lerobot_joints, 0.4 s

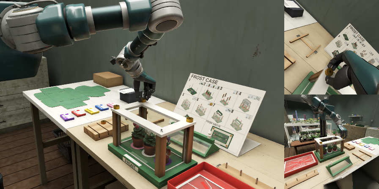R joints 103 32 -127 113 -137 54 -84, 534 -46 214, 1 0 -100, 99 15 1, 22, tips 15 29 124, 24 66 125, 6 66 125, -10 41 66, -21 39 59. Torso joints 865. Base. Camera -139 -849 565, 61 73 -30, 77 -64 1
{"j1.pos": 102.9, "j2.pos": 32.0, "j3.pos": -127.4, "j4.pos": 113.3, "j5.pos": -137.4, "j6.pos": 53.5, "j7.pos": -83.7, "grip.pos": 23, "thumb_x.pos": 15.2, "thumb_y.pos": 28.5, "thumb_z.pos": 123.9, "index_x.pos": 23.8, "index_y.pos": 66.2, "index_z.pos": 125.3, "middle_x.pos": 6.2, "middle_y.pos": 65.7, "middle_z.pos": 125.0, "ring_x.pos": -9.7, "ring_y.pos": 40.5, "ring_z.pos": 65.6, "little_x.pos": -20.9, "little_y.pos": 39.3, "little_z.pos": 59.1, "t1.pos": 865.0, "forward.pos": 0.0, "left.pos": 0.0, "turn_left.pos": 0.0}

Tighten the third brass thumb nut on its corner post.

{"j1.pos": 102.7, "j2.pos": 32.1, "j3.pos": -127.3, "j4.pos": 113.2, "j5.pos": -137.5, "j6.pos": 53.5, "j7.pos": -83.4, "grip.pos": 20, "thumb_x.pos": 15.3, "thumb_y.pos": 31.3, "thumb_z.pos": 123.6, "index_x.pos": 23.6, "index_y.pos": 63.9, "index_z.pos": 124.6, "middle_x.pos": 6.3, "middle_y.pos": 64.1, "middle_z.pos": 124.4, "ring_x.pos": -9.7, "ring_y.pos": 40.9, "ring_z.pos": 66.0, "little_x.pos": -21.4, "little_y.pos": 39.3, "little_z.pos": 59.4, "t1.pos": 865.0, "forward.pos": 0.1, "left.pos": 0.1, "turn_left.pos": 0.0}
